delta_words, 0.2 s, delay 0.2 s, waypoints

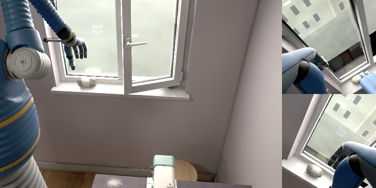R -429 666 1523, 2 99 16, 8 -17 98, 104, tips 26 10 198, 37 140 200, 7 140 200, -22 141 194. L -563 318 1528, 0 100 0, -8 0 -100, 154, tips 26 17 196, 37 -167 199, 7 -168 200, -22 -169 194. Camera 1975, 1 52 86, 100 -1 0

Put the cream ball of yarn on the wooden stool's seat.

R left 53 down 83 away 55 tipaway 1 open 1t500500500i500501500m500500500r500500500 L right 0
